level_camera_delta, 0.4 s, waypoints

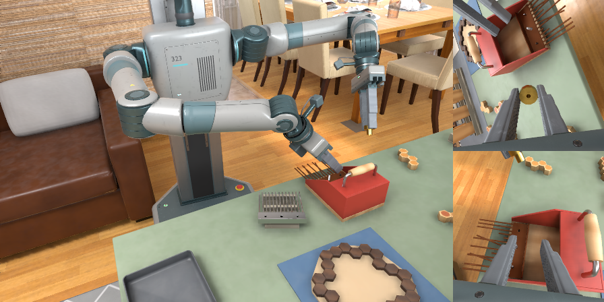R 257 557 761, 59 77 26, 40 0 -92, 40. L 395 510 877, -6 76 -64, -8 64 77, 29. Camera 653, -4 55 84, 100 7 0

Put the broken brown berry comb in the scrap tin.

R519552510500501500471 L500500500500500500494
